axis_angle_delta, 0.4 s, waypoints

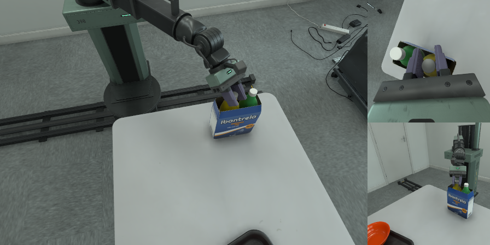R 723 438 209, 67 35 -66, 47 -88 0, 25. Camera 1066 220 711, -51 8 -86, 19 98 -2

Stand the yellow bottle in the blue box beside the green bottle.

position: 0.0 0.0 0.0; rotation: -0.38 0.92 0.06 0.1; gripper: 4.8
